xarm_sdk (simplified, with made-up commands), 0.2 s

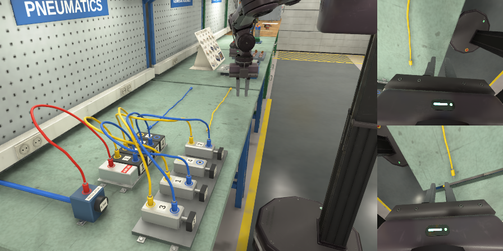R 479 -298 129, -4 1 -100, 98 -19 -4, 22. L 376 132 142, -2 -3 -100, -96 -26 3, 22. Base. Camera 182 1204 510, 34 -84 -43, -93 -37 0
right.set_servo_cartesian([479.5, -297.7, 128.6, -177.7, -0.3, 79.2])
right.set_gripper_position(171)
left.set_servo_cartesian([376.5, 131.7, 142.0, 178.5, -1.2, -74.7])
left.set_gripper_position(172)
base.move(0.0, 0.0, 0.0)

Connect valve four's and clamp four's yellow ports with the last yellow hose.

right.set_servo_cartesian([496.8, -296.9, 117.7, -176.6, 14.7, 83.9])
left.set_servo_cartesian([416.9, 173.7, 126.9, 178.6, 12.0, -77.7])
base.move(0.1, 0.1, 0.0)
